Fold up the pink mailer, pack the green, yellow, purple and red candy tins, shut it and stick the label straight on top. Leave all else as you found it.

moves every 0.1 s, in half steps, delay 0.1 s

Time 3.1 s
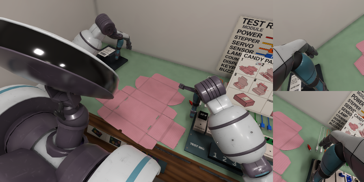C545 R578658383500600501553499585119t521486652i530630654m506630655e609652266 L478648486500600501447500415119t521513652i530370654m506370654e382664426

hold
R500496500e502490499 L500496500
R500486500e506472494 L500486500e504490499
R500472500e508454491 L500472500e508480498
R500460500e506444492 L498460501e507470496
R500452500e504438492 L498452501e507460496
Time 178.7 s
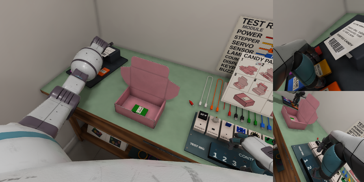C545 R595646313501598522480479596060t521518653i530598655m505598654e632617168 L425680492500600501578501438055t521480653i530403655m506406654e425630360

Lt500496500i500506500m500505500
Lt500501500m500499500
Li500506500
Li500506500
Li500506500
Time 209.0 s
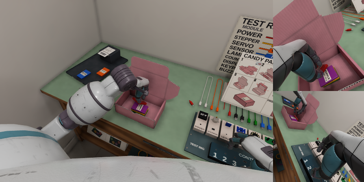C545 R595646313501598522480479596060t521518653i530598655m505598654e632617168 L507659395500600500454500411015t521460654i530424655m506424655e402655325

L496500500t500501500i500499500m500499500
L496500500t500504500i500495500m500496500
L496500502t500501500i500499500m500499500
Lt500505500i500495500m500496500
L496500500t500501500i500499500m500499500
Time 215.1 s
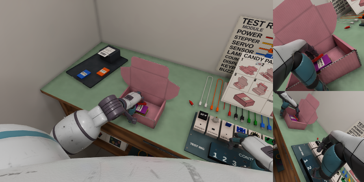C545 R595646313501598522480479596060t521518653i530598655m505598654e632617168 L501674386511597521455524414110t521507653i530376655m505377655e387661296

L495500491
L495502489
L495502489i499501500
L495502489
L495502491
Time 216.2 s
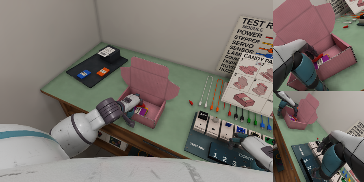C545 R595646313501598522480479596060t521518653i530598655m505598654e632617168 L500671383511597520454523414107t521505653i529377655m505378654e385659297

L506450519481512512500t500489500m500510500
L508452521478516514500t500489500m500511500
L508456521478520514500t500489500m500511500
L508468519480526514500t500490500m500511500
L510482515485532512500t500499500i500503500m501500500
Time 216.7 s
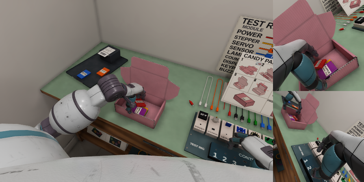C545 R595646313501598522480479596060t521518653i530598655m505598654e632617169 L501659388502600503440504420083t522489653i529377655m505394654e387648322

L511494513487534511500t500495500i500508501m501500500
L511498513487534509500t499500500i500502500m500502500
L511500513489534509500t500497500i500503500
L513500514489534509500i500504499m500505500
L513500514487534509500i500509500m500503500
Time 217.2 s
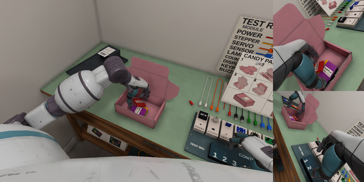C545 R595646313502598522480479596060t521518653i530598655m505598654e632617169 L503658390490599493419488443074t521485653i529383655m506398654e390638336

L511500511487536509500i500510500
L511500511489536509500i501511500
L513500512489534511500i501511500
L515508514489532509500t500495500i500501500m500502500
L514518516491528507500t500501500i499500500m499500500
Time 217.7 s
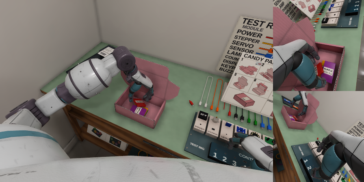C545 R595646313502598522480479596060t521518653i530598655m505598654e632617169 L506658394477597488407475475063t522484653i530399655m506401654e399633347

L510530515495516506500t500501500i500502500m500499500
L507532513t500502500m500499500
L503520506
hold
L500500500
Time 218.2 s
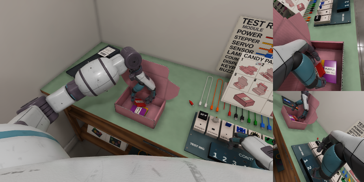C545 R595646313501598522480479596060t521518653i530598655m505598654e632617169 L507664397473595487405471485063t521483653i530401655m506401654e404634349

hold
L502502500
L504512504502504502500
L505526509506506505500
L507532509507506505500e514512498
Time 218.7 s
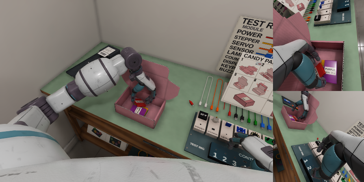C545 R595646313501598522480479596060t521518653i530598655m505598654e632617168 L508666397471595489406470487062t521483653i530401655m506401654e405634349

L507530509506506505500
L506524505504504502500
L502518504
L500518502
L500516502
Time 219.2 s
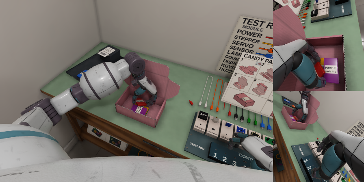C545 R595646313501598522480479596060t521518653i530598655m505598654e632617169 L509672399469595494406468489062t521483653i530401655m506401654e406636348

L502510500500500502500
L500506500
hold
hold
L500502500500500500500
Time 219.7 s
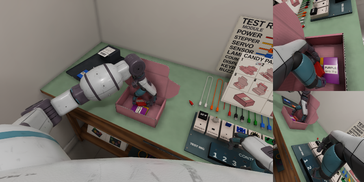C545 R595646313501598522480479596060t521518653i530598655m505598654e632617168 L509674399468595494406468489062t521483653i530401655m506401654e406637348

Lm500499500
hold
L500502502501500492500
L500504502502500486500t500498500i500502500m500501500
L498504500501500490500t500495500i500505500m500505500
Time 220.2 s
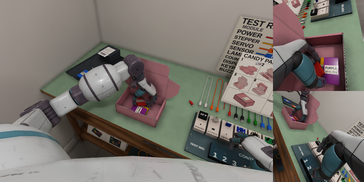C545 R595646313501598522480479596060t521518653i530598655m505598654e632617168 L509675399473596494404473489062t521483653i530401655m506401654e404637346

hold
Lt500496500i500505500m500505500
Lt500496500i500506500m500505500
L500500500t500501500i500501500m500505500
Lm500505500
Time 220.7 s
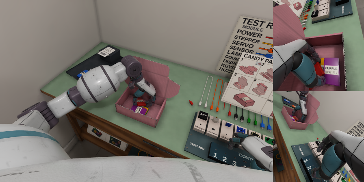C545 R595646313501598522480479596060t521518653i530598655m505598654e632617168 L509675399475597495404474489052t522480654i530406655m506409654e404638346

Lm500505500
Lt500494499i500505499m500500499
Lt501487498i500509498m500501499
Lt501483498i500511499m500502499
Lm500504499
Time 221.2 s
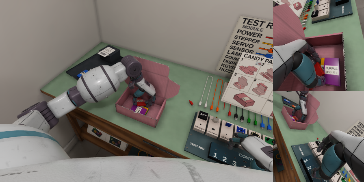C545 R595646313501598522480479596060t521518653i530598655m505598654e632617168 L509675399475597495404474489050t522478653i530408654m506409654e404638346

Li499510499m500505499
Li499511498
hold
L500498500
L500492500
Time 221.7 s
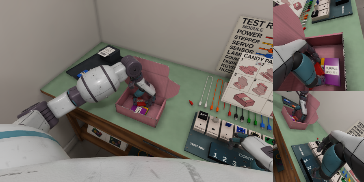C545 R595646313501598522480479596060t521518653i530598655m505598654e632617168 L509675399475597495404474489049t522478653i530408655m506410654e404638346

L498484498
L498478496
L499476494
L499474492
L499472490
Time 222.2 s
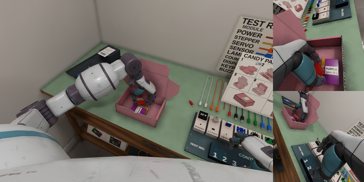C545 R595646313501598522480479596060t521518653i530598655m505598654e632617168 L509669398475597495404474489049t522478653i530408655m506410654e403636347

L499470488
L499472490
L499484494
hold
L500500500
